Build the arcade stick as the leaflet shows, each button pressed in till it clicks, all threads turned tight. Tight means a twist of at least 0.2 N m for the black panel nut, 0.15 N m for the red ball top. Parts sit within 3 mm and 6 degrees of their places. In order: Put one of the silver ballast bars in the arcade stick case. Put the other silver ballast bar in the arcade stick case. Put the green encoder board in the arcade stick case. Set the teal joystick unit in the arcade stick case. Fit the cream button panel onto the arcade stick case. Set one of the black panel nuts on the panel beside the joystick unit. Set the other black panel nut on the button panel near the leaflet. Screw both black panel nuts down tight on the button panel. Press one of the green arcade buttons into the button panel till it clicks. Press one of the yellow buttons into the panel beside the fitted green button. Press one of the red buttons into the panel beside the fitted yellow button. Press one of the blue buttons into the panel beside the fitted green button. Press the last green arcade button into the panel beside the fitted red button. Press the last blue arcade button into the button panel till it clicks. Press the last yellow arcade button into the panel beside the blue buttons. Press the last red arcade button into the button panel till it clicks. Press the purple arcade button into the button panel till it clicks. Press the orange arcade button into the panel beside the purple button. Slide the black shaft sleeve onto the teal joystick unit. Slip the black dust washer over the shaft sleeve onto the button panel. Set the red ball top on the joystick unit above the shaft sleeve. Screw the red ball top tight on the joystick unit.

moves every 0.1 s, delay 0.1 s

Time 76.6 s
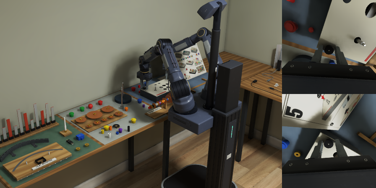C526 R561829992500600500599500486035e620729964 L510829947501600500588499452035e542724892

hold
L500499498
hold
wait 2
R501499499500521500500 L500499498500522500500
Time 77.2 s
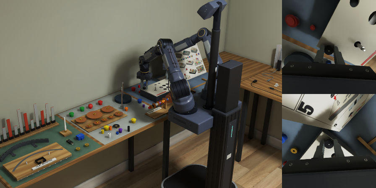C526 R560830993500600500600500495025e621729964 L510829947501600500592499460026e543725892

R501499499500542500500 L500499498500545500500
R501499498501550499500 L500499498500553500500
R501499498500551499500 L500499498500553500500
R501499498500550500500 L500499499500552500500
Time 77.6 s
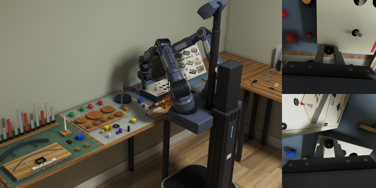C526 R561830993500600500585500448024e618727962 L510829947500600500559499419026e538724890

R501499498500551499500 L500499499500553500500e479503492
R501499498500550499500 L500499499501553499500
R501499498500550499500 L499499499500553499500
R501499498500551500500 L500499500501553500500
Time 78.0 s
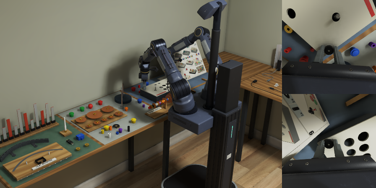C526 R561830993500600500526500404024e614724958 L510829946500600499484500401026e530724886

R501499499500551500500e490498494 L500499500501553500500
R501499499500551499500 L500499500501553500500
R501499499500550499500 L500499500501552499500
R501499499500551499500 L500499501501554499500
